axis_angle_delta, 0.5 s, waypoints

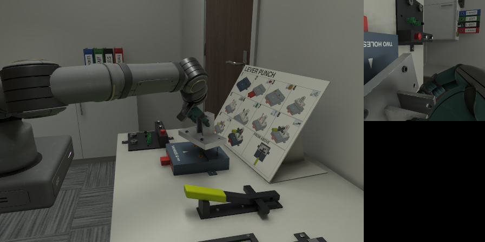R 570 51 137, 59 19 -78, -33 94 -2, 27, tips 13 19 105, 20 58 106, 6 58 105. Base. Camera 365 -678 385, 18 93 -31, 98 -20 -1

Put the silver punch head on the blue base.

position: 2.5 2.3 -0.7; rotation: 0.07 -0.08 -0.99 19.5; gripper: 1.2; thumb: 0.2 3.5 -1.5; index: -0.3 -1.9 -0.6; middle: -0.2 -1.8 -0.8
base: 0.0 0.0 0.0
